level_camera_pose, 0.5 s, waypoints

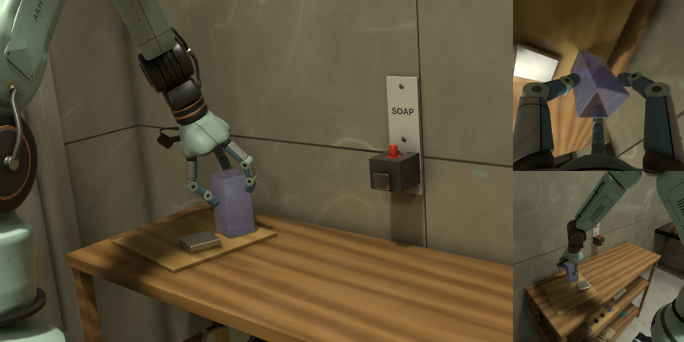R -81 354 1254, 32 93 18, 81 -37 45, 62, tips 0 -39 146, 34 19 147, -34 19 146. Base. Camera 448, -2 25 97, 100 10 0
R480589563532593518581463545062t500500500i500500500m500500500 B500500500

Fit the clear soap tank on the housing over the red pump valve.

R480587563532593518581463545042t500531487i458476475m542477476
